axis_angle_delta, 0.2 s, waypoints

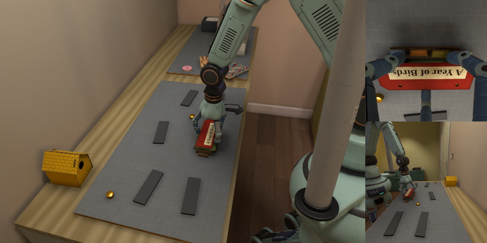R 339 198 53, 0 2 -100, -26 97 2, 75, tips 0 -44 146, 38 21 146, -42 24 147. Base. Camera -254 610 690, 70 -35 -63, -48 -88 -5

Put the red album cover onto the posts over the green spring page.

position: 0.0 0.0 -0.8; rotation: 0.04 0.57 0.82 0.2; gripper: 7.4; thumb: 0.0 0.0 0.0; index: -0.1 0.1 0.0; middle: 0.1 -0.1 0.0
base: 0.0 0.0 0.0
